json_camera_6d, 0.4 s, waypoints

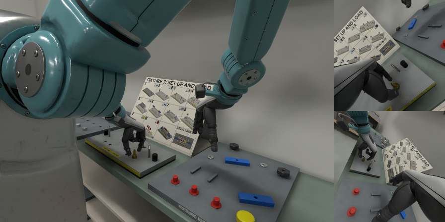R 103 73 524, -4 97 26, -21 -26 94, 96, tips 15 -12 123, 21 106 124, 4 106 125. L -113 135 666, -4 97 25, -66 16 -73, 15, tips 15 -25 124, 15 -68 125, 7 -43 66. Base. Camera 355, 4 -97 -25
{"right": {"position": [0.103, 0.073, 0.524], "rotation": [-0.977, 0.014, -0.212, -0.208, -0.258, 0.943], "gripper": 0.096, "thumb": [0.015, -0.012, 0.123], "index": [0.021, 0.106, 0.124], "middle": [0.004, 0.106, 0.125]}, "left": {"position": [-0.113, 0.135, 0.666], "rotation": [0.749, 0.194, -0.634, -0.662, 0.164, -0.732], "gripper": 0.015, "thumb": [0.015, -0.025, 0.124], "index": [0.015, -0.068, 0.125], "middle": [0.007, -0.043, 0.066]}, "base": [0.000, 0.000, 0.000]}

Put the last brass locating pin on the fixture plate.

{"right": {"position": [0.103, 0.073, 0.524], "rotation": [-0.977, 0.014, -0.212, -0.208, -0.258, 0.943], "gripper": 0.096, "thumb": [0.015, -0.012, 0.123], "index": [0.021, 0.106, 0.124], "middle": [0.004, 0.106, 0.125]}, "left": {"position": [-0.205, 0.069, 0.765], "rotation": [0.701, 0.204, -0.684, -0.713, 0.156, -0.684], "gripper": 0.017, "thumb": [0.015, -0.025, 0.124], "index": [0.015, -0.069, 0.125], "middle": [0.007, -0.043, 0.074]}, "base": [0.000, 0.000, 0.000]}
